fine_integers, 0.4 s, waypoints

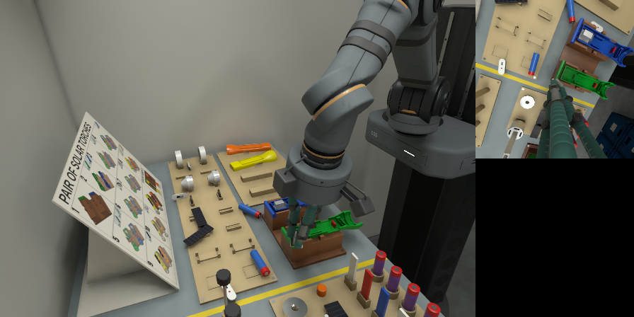R 534 230 895, 5 -21 -98, -42 -89 17, 15. Base. Camera 768 640 1324, -25 -84 -48, -95 31 -6
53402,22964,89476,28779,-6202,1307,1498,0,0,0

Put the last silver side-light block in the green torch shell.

52312,21118,89778,27253,-13824,1584,1021,0,1,0
